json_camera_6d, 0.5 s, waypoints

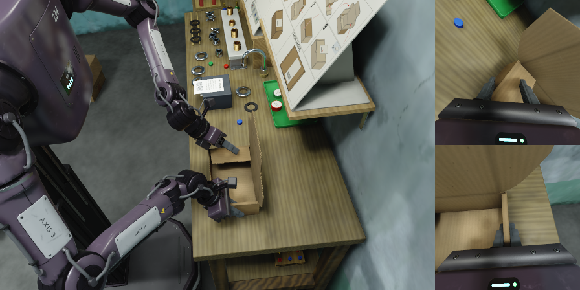R 64 198 990, 64 47 61, 6 76 -65, 9. L 39 10 1077, 69 44 57, 53 23 -82, 53. Base. Camera 916, -8 -63 -77
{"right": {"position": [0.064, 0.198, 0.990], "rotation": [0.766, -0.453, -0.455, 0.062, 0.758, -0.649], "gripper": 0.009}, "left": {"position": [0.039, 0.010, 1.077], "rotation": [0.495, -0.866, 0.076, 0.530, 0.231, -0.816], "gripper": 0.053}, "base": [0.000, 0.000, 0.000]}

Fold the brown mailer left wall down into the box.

{"right": {"position": [0.064, 0.202, 0.992], "rotation": [0.762, -0.463, -0.453, 0.058, 0.745, -0.664], "gripper": 0.006}, "left": {"position": [0.044, 0.022, 1.087], "rotation": [0.688, -0.704, -0.176, 0.343, 0.529, -0.776], "gripper": 0.043}, "base": [0.000, 0.000, 0.000]}
